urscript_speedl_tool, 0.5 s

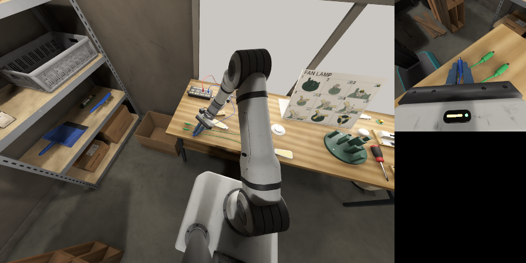R -9 692 426, -57 66 -48, -64 0 77, 11. Base. Camera 707, 0 85 53, 100 0 0

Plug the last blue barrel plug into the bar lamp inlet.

speedl(in_tool([0.040, -0.002, -0.046, -0.01, 0.00, -0.01]), a=5)
rq_move(255)
set_base([0.000, 0.000, 0.000])
